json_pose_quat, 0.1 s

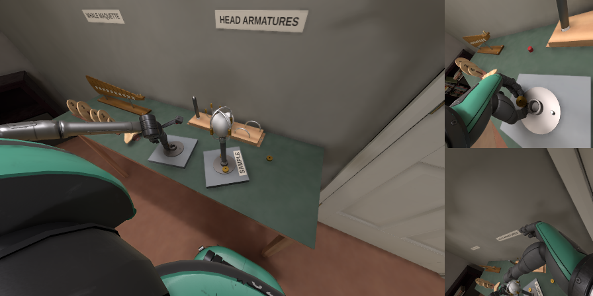R 487 -143 596, 2 98 -20, 100 -3 -3, 96, tips 15 -12 123, 21 106 124, 4 106 125, -13 107 122, -28 104 102. L 411 509 41, -1 1 -100, -57 -82 0, 31, tips 15 -24 124, 24 -70 125, 7 -70 125, -10 -41 66, -21 -39 59. Base. Head 27 43. Camera 123 37 542, 57 33 -75, 45 -89 -5
{"right": {"position": [0.487, -0.143, 0.596], "rotation": [0.450, -0.563, -0.531, -0.445], "gripper": 0.096, "thumb": [0.015, -0.012, 0.123], "index": [0.021, 0.106, 0.124], "middle": [0.004, 0.106, 0.125], "ring": [-0.013, 0.107, 0.122], "little": [-0.028, 0.104, 0.102]}, "left": {"position": [0.411, 0.509, 0.041], "rotation": [0.002, -0.955, 0.296, 0.004], "gripper": 0.031, "thumb": [0.015, -0.024, 0.124], "index": [0.024, -0.070, 0.125], "middle": [0.007, -0.070, 0.125], "ring": [-0.010, -0.041, 0.066], "little": [-0.021, -0.039, 0.059]}, "base": [0.000, 0.000, 0.000], "head": [0.466, 0.751]}

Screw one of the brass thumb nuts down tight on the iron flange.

{"left": {"position": [0.411, 0.510, 0.041], "rotation": [0.000, -0.954, 0.298, 0.003], "gripper": 0.022, "thumb": [0.015, -0.029, 0.124], "index": [0.024, -0.065, 0.125], "middle": [0.007, -0.065, 0.125]}, "head": [0.464, 0.748]}
